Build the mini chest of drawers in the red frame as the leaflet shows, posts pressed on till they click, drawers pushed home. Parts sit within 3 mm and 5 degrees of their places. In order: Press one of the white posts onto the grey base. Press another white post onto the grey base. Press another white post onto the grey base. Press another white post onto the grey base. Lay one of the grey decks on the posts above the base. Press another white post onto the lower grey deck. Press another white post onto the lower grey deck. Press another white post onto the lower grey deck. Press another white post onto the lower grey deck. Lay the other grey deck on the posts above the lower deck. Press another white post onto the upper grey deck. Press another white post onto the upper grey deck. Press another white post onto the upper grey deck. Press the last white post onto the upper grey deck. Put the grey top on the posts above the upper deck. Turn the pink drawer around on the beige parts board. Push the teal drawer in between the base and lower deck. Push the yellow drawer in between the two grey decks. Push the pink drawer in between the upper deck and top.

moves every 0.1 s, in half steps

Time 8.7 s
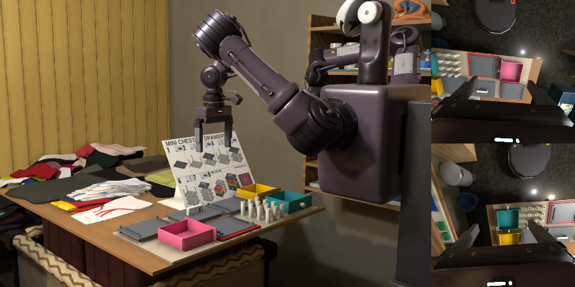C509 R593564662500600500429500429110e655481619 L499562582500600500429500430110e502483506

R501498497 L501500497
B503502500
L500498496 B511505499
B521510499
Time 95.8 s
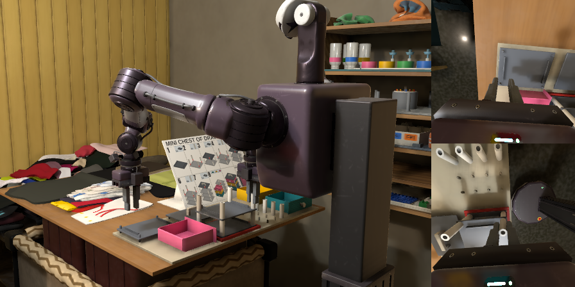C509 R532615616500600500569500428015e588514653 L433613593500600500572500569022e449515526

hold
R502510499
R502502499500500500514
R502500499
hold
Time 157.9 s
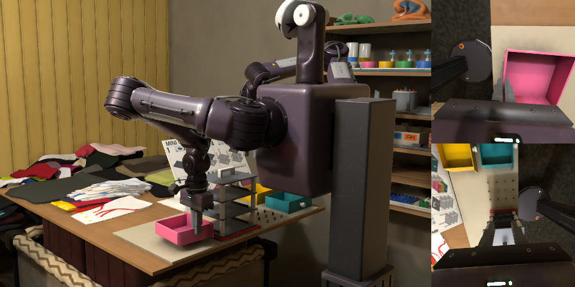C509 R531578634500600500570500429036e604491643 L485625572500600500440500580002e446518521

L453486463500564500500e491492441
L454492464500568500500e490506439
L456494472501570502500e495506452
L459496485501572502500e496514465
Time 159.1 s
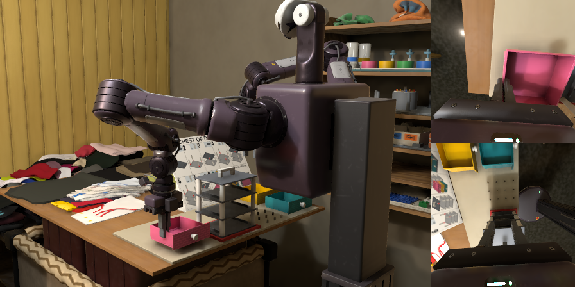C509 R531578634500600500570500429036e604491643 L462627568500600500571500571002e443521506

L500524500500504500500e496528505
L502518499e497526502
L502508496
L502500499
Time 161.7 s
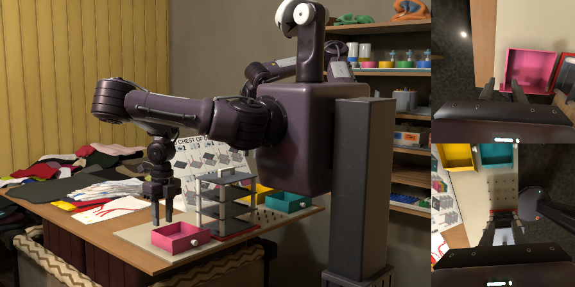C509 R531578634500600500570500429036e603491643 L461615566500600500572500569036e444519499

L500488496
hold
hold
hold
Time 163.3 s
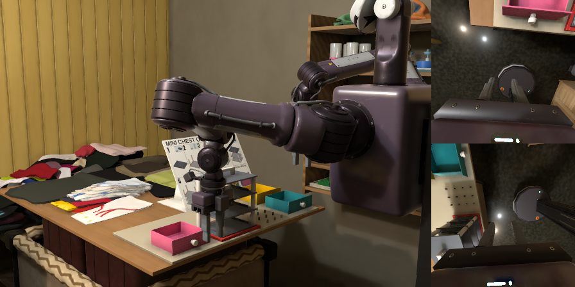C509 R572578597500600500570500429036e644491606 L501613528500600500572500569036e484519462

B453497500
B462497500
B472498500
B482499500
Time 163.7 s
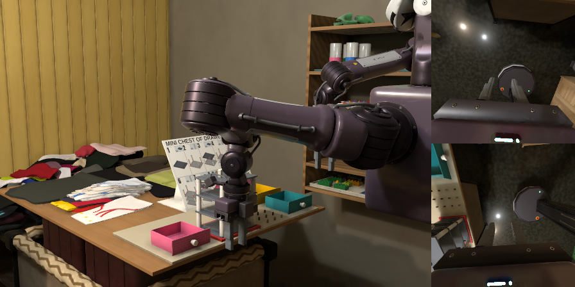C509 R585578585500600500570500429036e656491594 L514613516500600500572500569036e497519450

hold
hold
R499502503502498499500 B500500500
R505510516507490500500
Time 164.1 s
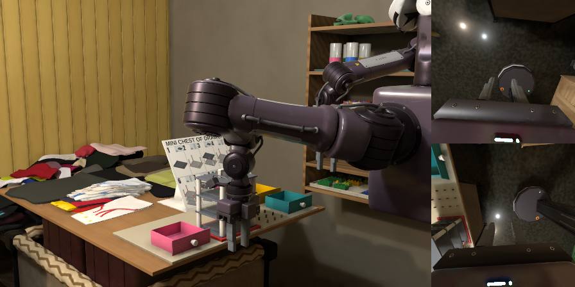C509 R585579585501600500571499429036e658491592 L515614516500600499572500569036e499519449

R511516531514482501500
R512528549523472500500
R509540567528464500500
R503544577531460501500
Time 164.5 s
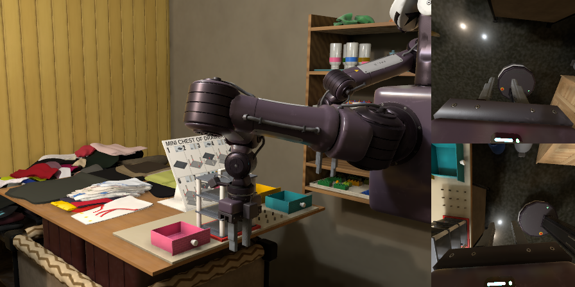C509 R588585595499599516584509446036e657492593 L516613515500600500572500569036e499519448

R502544580532460500500
R505544576532460500500e513546527
R506542575533460502500e528572537
R509542576533460502500e537578532
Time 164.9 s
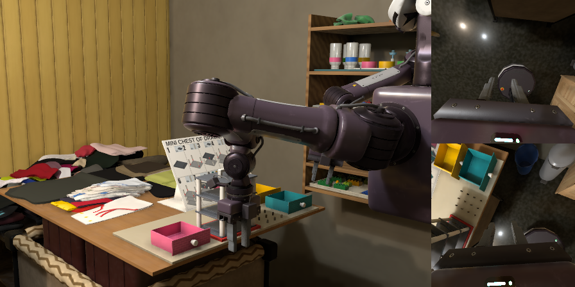C509 R588595613491592537596518478036e661501598 L515614515500600500572500569036e499519448

R506542575533460502500e545584525
R502542575532458500500e558588517
R501542573531458501500e566584506
R503542572532460503500e577580493
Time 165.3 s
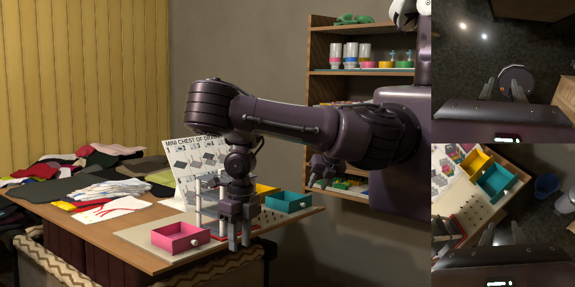C509 R588605629477582553597519514036e673519601 L515613515500600500572500569036e499519448

R503540572534460503500e578576483
R504538571533460502500e566560478
R505538573533460502500e549544481
R503538572533460502500e527532487
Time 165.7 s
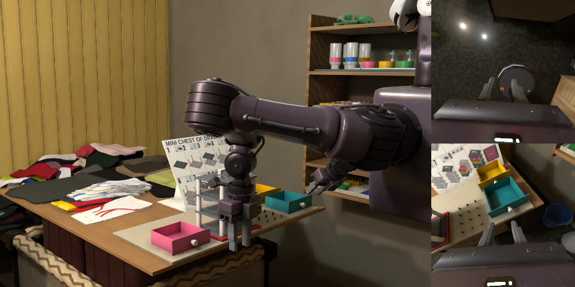C509 R589615646459568561588512546036e687532597 L516613515500600500572500569036e499519448

R502536568532462503500e509530495 Le499500505
R501528553527468503500e500520500
R502518536520476502500e492516502
R501506518510488501500e494514501
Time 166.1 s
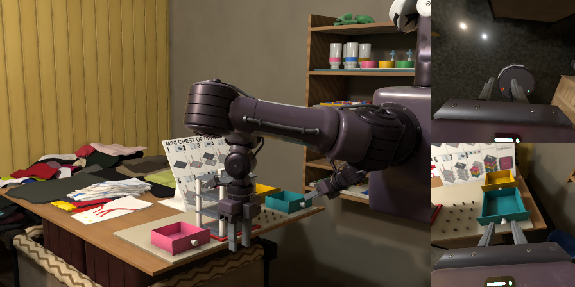C509 R589622658444555561574501567036e688537597 L515613516500600500572500569036e499519448

R504500502503496501500e497502502
Re495502503
hold
hold
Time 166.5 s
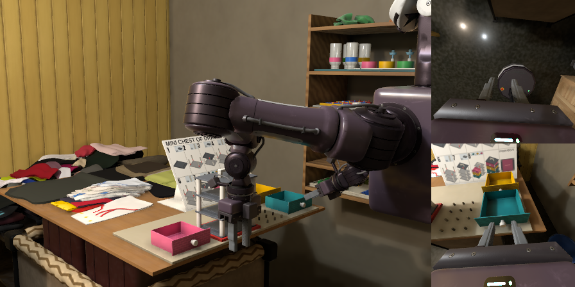C509 R589622658443555561573500568036e689538597 L516613515500600500572500569036e499519448

hold
hold
R498498497
hold
hold
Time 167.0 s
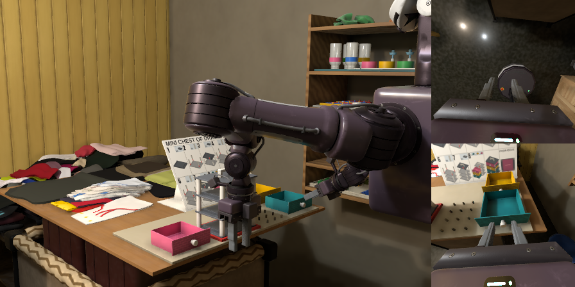C509 R589622658443555561573500568036e688538597 L516613515500600500572500569036e499519448

R501500497
hold
R501498497
R497504499
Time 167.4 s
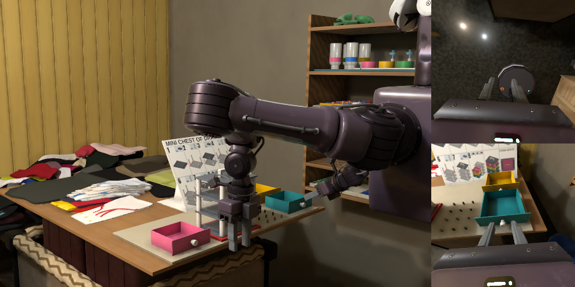C509 R589622659443555561573500568036e688538597 L516613515500600500572500569036e499519448

R490518506
R485530511502498499500
R483532514
R485530513
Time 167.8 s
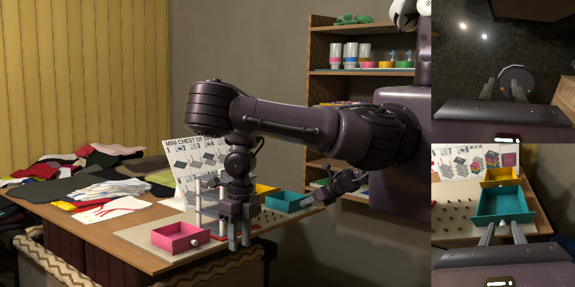C509 R585629662442555561572499569036e682540599 L515613515500600500572500569036e499519448

R485520511
R490512506
R497504502
hold
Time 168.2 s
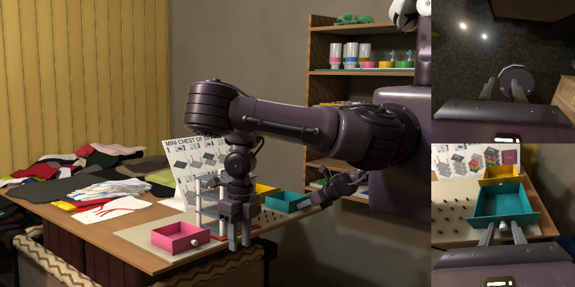C509 R584632663442554561572500569036e678542601 L516613515500600500572500569036e499519448

hold
R501498497500500500464
hold
hold
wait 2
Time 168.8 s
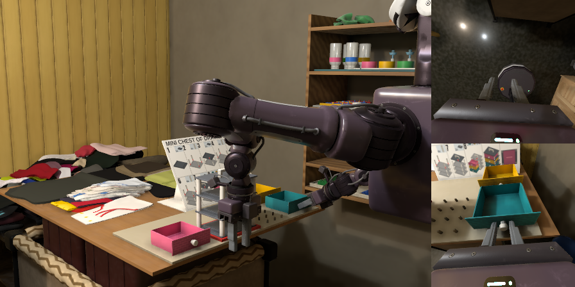C509 R584632663442555561572500569019e678542601 L515613515500600500572500569036e499519448

hold
hold
hold
R501486495
R504468486
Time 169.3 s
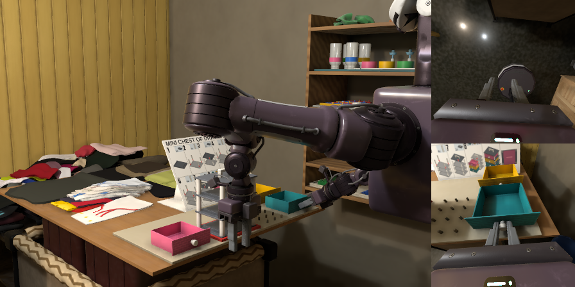C509 R584631663442555561572500569016e678542601 L515613515500600500572500569036e499519448

R496462465
R477472432501498502500
R467486411
R464494403500498500500e487498505
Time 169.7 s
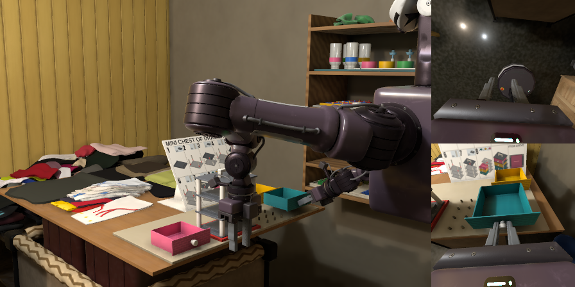C509 R580626650442554560572500569016e682541599 L516613515500600500572500569036e499519448

R475498397
R490496395
R508498394501498502500e512516493
R522500395e516518491
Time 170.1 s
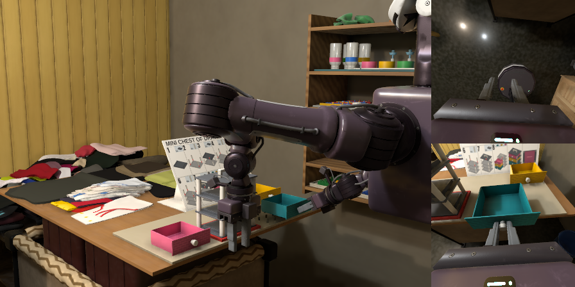C509 R576625630441555560571500570016e682542599 L515613515500600500572500569036e499519448

R519502397e503528494
R503502397500498500500e484536500
R477504400500496500500
R450504409500494500500
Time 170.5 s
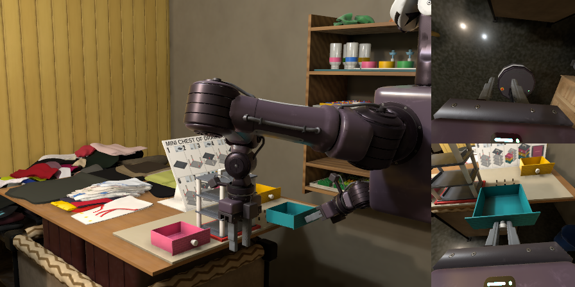C509 R577626604440555559570500572016e679549599 L516613515500600500572500569036e499519448

R431504417500492500500
R425504423501492502500
R426502425501492502500
R432502426501494502500
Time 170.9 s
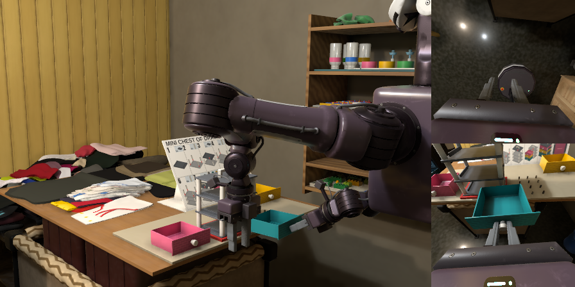C509 R561627587437555555566500575016e659558601 L515614515500600500572500569036e499519448

R441502437501494502500
R456502452
R476500470500496500500
R493498488500498500500
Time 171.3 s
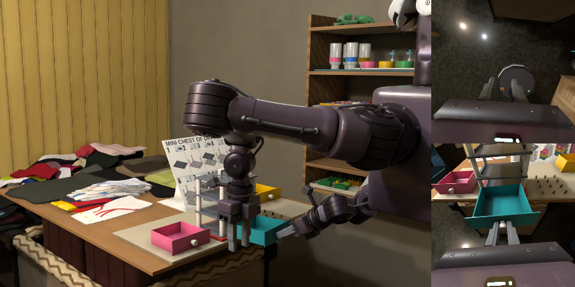C509 R550628577435555553563500578016e646563599 L515614515500600500572500569036e499519448

hold
hold
hold
hold
hold
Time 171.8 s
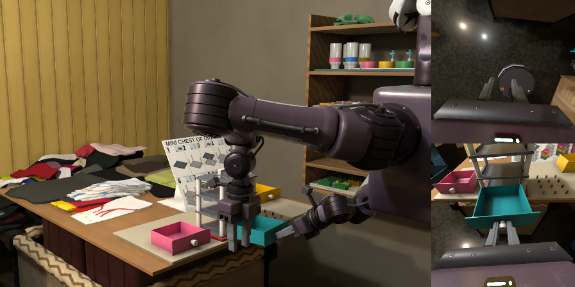C509 R550628577435555553563500578016e646563599 L515613515500600500572500569036e499519448

R504498500
hold
hold
hold
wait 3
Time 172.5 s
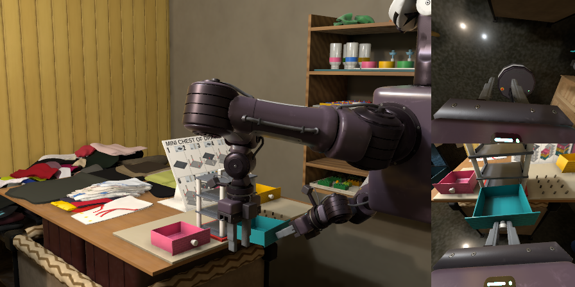C509 R550628577435555553563500578016e646563599 L515613515500600500572500569036e499519448

R496498505502500503500
R488498511504500507500
R484498516
R480498521
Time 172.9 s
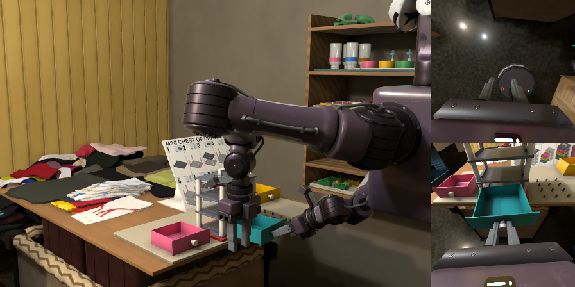C509 R547628580434552554563500578016e645563598 L515613515500600500572500569036e499519448

R482498520
R483498519
R487498514
R491498512
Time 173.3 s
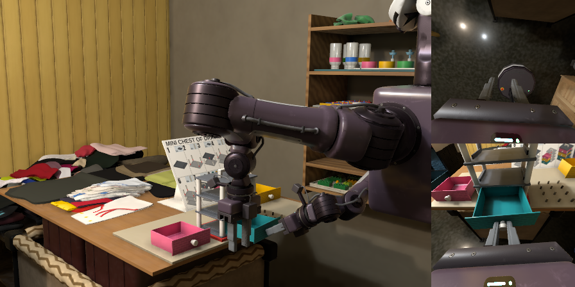C509 R543628584434552554563500578016e648565598 L515613515500600500572500569036e499519448

R493498508500502500500
R494498506500504500500
R495498503
R494498506501504502500
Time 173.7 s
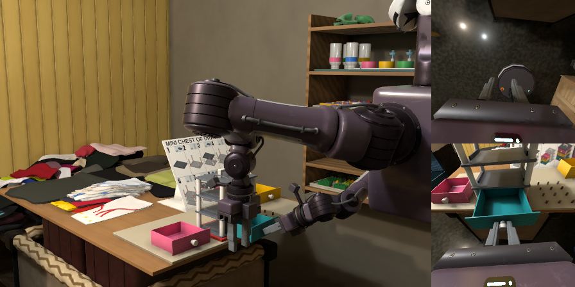C509 R541628586435552555565500576016e648566597 L515613515500600500572500569036e499519448

R491498505501506502500
R487498505500506500500
R483498510500506500500
R479498515500506500500
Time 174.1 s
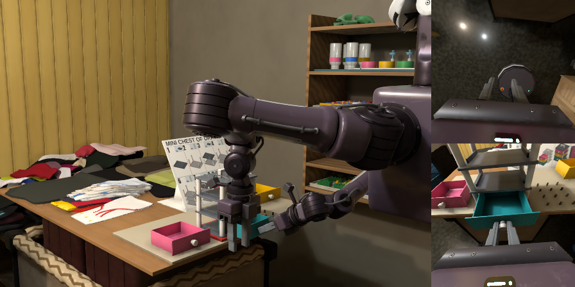C509 R537628588438552558568500573016e645568596 L515613515500600500572500569036e499519448

R473498521500506500500
R467498526501504502500
R463500528501504502500
R464498530
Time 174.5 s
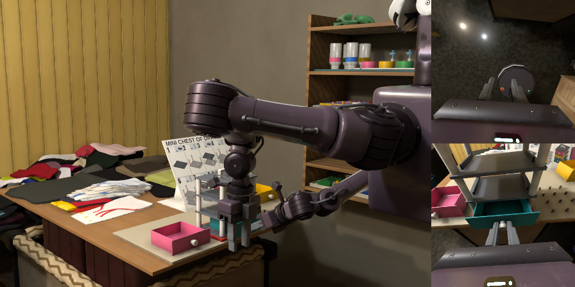C509 R529628594439552560571500571016e642572594 L515613515500600500572500569036e499519448

R469498527500502500500
R476500526
R482498520
R489498513
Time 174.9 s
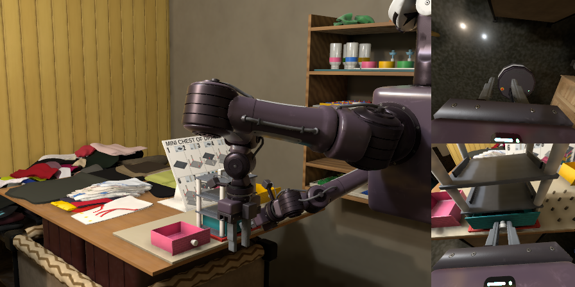C509 R523629599440552561571500570016e639574592 L515613515500600500572500569036e499519448

R495498507
R496498505
hold
hold
R501498502
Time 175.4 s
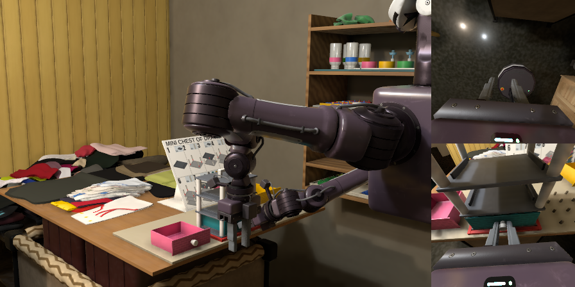C509 R522629600440552561571500570016e638574591 L515613515500600500572500569036e499519448

R499498503
R498498504
hold
hold
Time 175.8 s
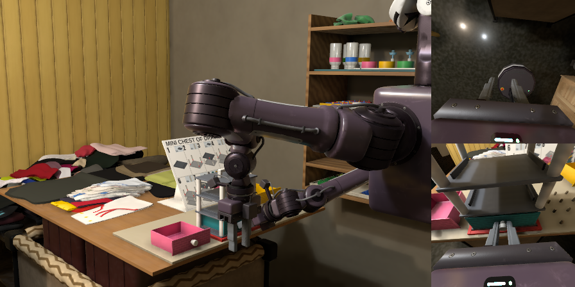C509 R522629600440552561571500570016e638574591 L515613515500600500572500569036e499519448

hold
R502498499
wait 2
R503498501
R503498501500500500520
hold
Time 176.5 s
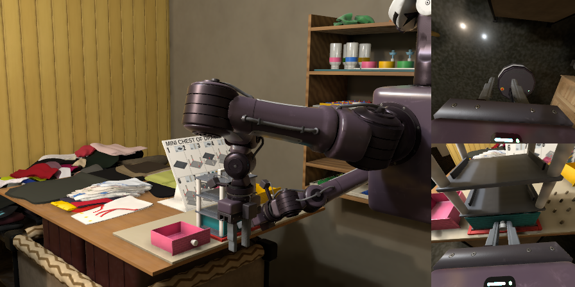C509 R522629600440552561571500570016e638574591 L515613515500600500572500569036e499519448

hold
hold
hold
hold
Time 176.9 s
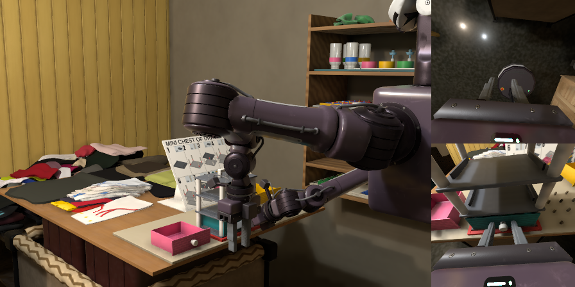C509 R522629601440552561571500570036e638574591 L515613515500600500572500569036e499519448

R503498498
R515492489
R532484479
R556480500
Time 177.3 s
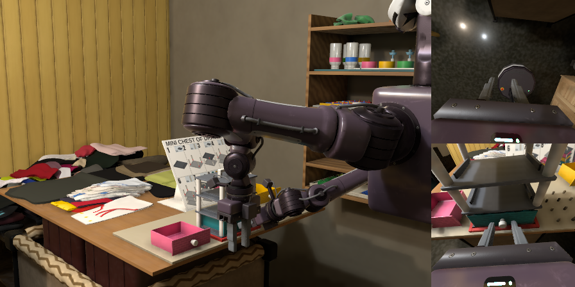C509 R525627598440552561571500570036e640573592 L515614515500600500572500569036e499519448

R577482537499500498500
R582486561496500498500
R581490571495500496500
R579492572
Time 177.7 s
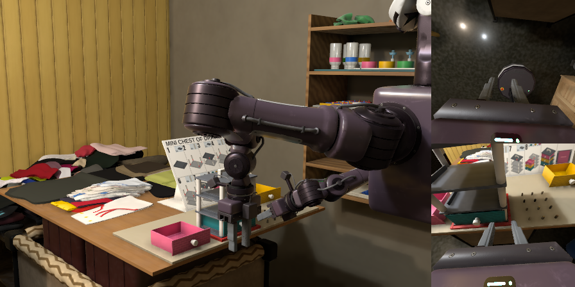C509 R542624610441555560571500570036e659568596 L515613515500600500572500569036e499519448

R577490573498500497500
R577490573495500496500
R577490573
R578492570498500497500
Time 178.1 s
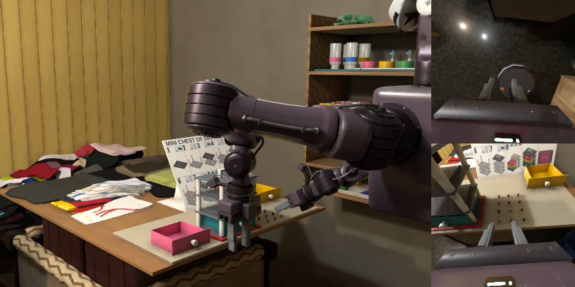C509 R557622624442557558571500570036e677560597 L515613515500600500572500569036e499519448

R576490571497500495500
R577490573495502496500
R575490574496502498500
R562492580496500498500
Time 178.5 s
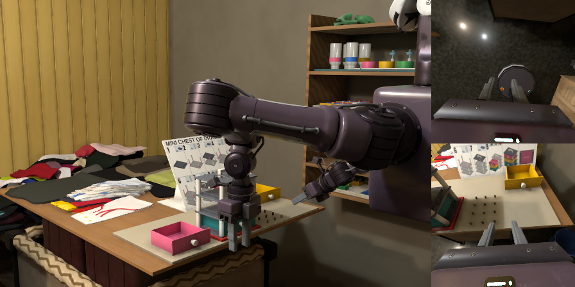C509 R577620643445561557572500570036e688551594 L515613515500600500572500569036e499519448

R545492590498500497500
R513494594498500497500
R478498594
R452502588
